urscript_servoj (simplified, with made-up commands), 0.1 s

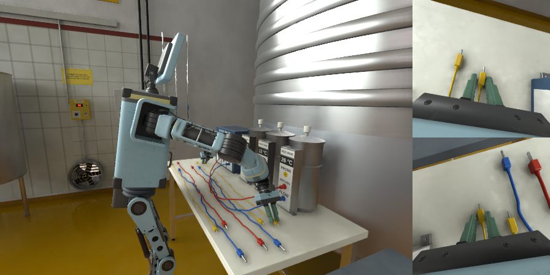R joints 83 40 -113 70 -120 77 -44, 495 -449 16, 0 -57 -82, -100 0 0, 21. L joints 82 41 -113 69 -121 76 -47, 496 467 16, 0 57 -82, 100 -1 0, 21. Torso joints 512. Base. Camera -92 -1095 546, 35 92 -18, 93 -36 1
right: servoj([1.4471, 0.6905, -1.9770, 1.2189, -2.0967, 1.3402, -0.7750])
right: rq_move(206)
left: servoj([1.4378, 0.7168, -1.9638, 1.2009, -2.1086, 1.3207, -0.8143])
left: rq_move(206)
set_torso([0.512])
set_base([0.000, 0.000, 0.0000])

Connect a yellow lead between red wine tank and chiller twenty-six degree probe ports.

right: servoj([1.4472, 0.6874, -1.9782, 1.2154, -2.0951, 1.3454, -0.7763])
left: servoj([1.4389, 0.7182, -1.9636, 1.2034, -2.1088, 1.3213, -0.8136])
set_base([0.000, 0.000, 0.0002])
